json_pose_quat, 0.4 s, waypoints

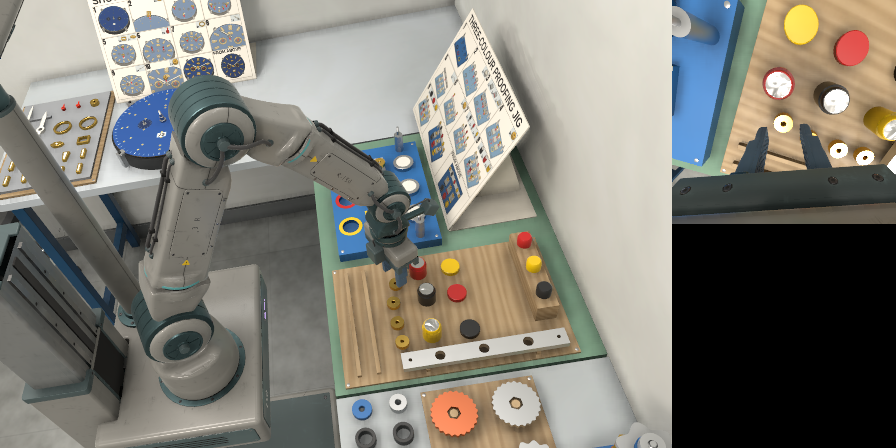R 444 132 51, 0 0 -100, 43 -90 0, 36. Base. Camera 400 -576 1037, -4 66 -75, 99 -10 -14
{"arm": {"position": [0.444, 0.132, 0.051], "rotation": [0.002, -0.975, -0.222, -0.001], "gripper": 0.036}, "base": [0.000, 0.000, 0.000]}

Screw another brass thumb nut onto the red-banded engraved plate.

{"arm": {"position": [0.445, 0.132, 0.015], "rotation": [0.001, -0.975, -0.221, -0.001]}}
